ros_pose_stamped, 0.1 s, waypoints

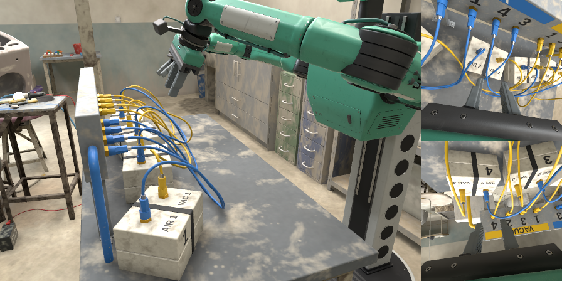R 639 -422 1065, 82 14 -56, -17 98 0, 31. L 710 42 1102, 35 -32 -88, -1 -94 34, 31. Base. Camera 892 829 1270, -32 -88 -36, -94 35 -1
right_pose: {position: {x: 0.6389, y: -0.4219, z: 1.0651}, orientation: {x: -0.076, y: 0.880, z: 0.042, w: 0.467}}
right_gripper: {position: 0.0313}
left_pose: {position: {x: 0.7099, y: 0.0418, z: 1.1021}, orientation: {x: 0.970, y: 0.028, z: 0.174, w: 0.170}}
left_gripper: {position: 0.0313}
base: {forward: 0.0000, left: 0.0000, turn_left: 0.000}

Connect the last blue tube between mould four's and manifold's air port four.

right_pose: {position: {x: 0.6005, y: -0.4234, z: 1.0951}, orientation: {x: -0.077, y: 0.884, z: 0.044, w: 0.459}}
left_pose: {position: {x: 0.6715, y: 0.0460, z: 1.1207}, orientation: {x: 0.970, y: 0.027, z: 0.169, w: 0.170}}
base: {forward: -0.0001, left: 0.0004, turn_left: 0.000}
